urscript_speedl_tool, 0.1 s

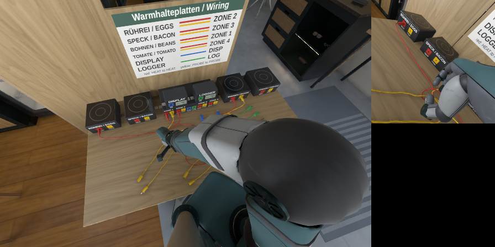R -107 656 244, -9 99 -6, -54 0 84, 13, tips 17 27 106, 17 67 107, 6 43 74. Base. Head 42 62. Camera 1579, 0 88 47, 100 0 0

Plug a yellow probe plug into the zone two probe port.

speedl(in_tool([0.000, 0.000, 0.000, 0.00, 0.00, 0.00]), a=5)
rq_move(219)
set_thumb([0.000, 0.000, 0.000])
set_index([0.000, 0.000, 0.000])
set_middle([0.000, 0.000, 0.000])
set_base([0.070, 0.002, 0.57])
set_head([0.00, 0.00])
